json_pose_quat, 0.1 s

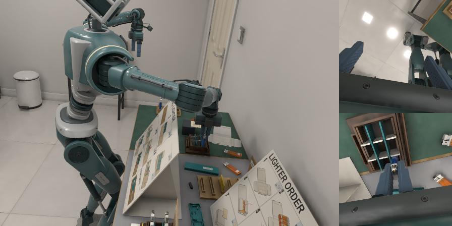R 452 -274 76, 0 1 -100, 93 -37 0, 10. L 298 366 281, 0 0 -100, 0 -100 0, 110. Base. Camera -126 -1148 708, 37 81 -46, 93 -36 11
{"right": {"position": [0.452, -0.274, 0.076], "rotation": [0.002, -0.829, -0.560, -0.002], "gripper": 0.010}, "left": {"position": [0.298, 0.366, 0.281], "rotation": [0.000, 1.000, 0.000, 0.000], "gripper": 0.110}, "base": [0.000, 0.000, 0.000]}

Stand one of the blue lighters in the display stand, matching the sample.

{"right": {"position": [0.452, -0.274, 0.077], "gripper": 0.025}}
